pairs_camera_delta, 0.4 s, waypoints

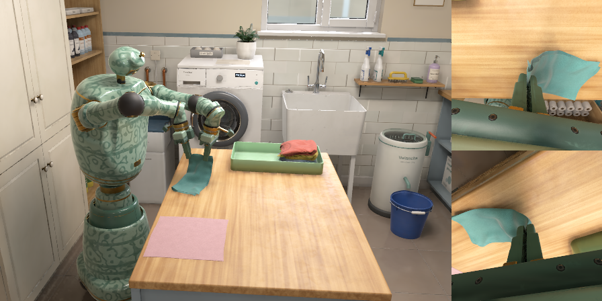R -162 22 1832, 22 93 29, 28 -34 90, 3. L -84 31 1809, -17 91 39, -29 33 -90, 4. Base. Camera 778, 1 -93 -36

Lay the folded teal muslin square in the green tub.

R: position x=-3 y=-96 z=-59 rotation rx=-1.8 ry=-25.2 rz=-9.3 grip=-1 | L: position x=-2 y=-108 z=-27 rotation rx=-1.7 ry=-24.9 rz=-10.3 grip=-4
